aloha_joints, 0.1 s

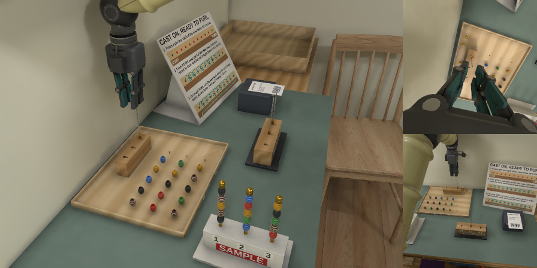R joints 124 0 10 61 -9 -63 -86, 963 -152 993, 0 0 -100, -100 -9 0, 18. Torso joints 603. Base. Camera 454 513 1443, 35 -75 -57, -91 -42 0
[2.157, 0.007, 0.173, 1.064, -0.165, -1.108, -1.497, 0.16, 0.603, 0.000, 0.000, 0.000]

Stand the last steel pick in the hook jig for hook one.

[2.126, 0.005, 0.171, 1.075, -0.169, -1.066, -1.493, 0.16, 0.603, 0.000, 0.000, 0.000]
